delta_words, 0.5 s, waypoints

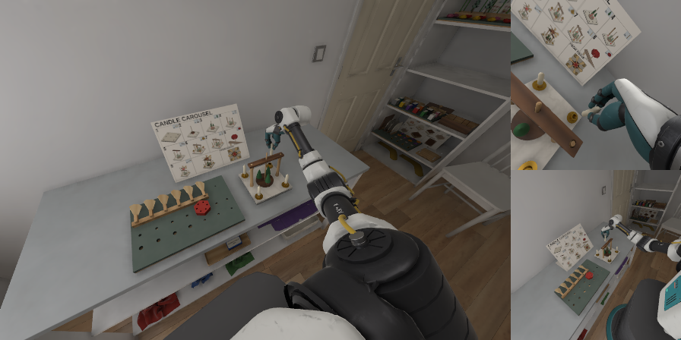R 89 525 667, 1 100 -1, -68 1 73, 6, tips 16 35 124, 24 56 125, 6 57 125, -10 43 56, -22 42 51. Base. Head -36 45. Camera 683, 1 72 69, 100 -1 0

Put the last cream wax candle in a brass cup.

R left 2 down 52 away 1 tipright 1 close 6t501507498i499497499m501497499r500500500l500500500 B500500500
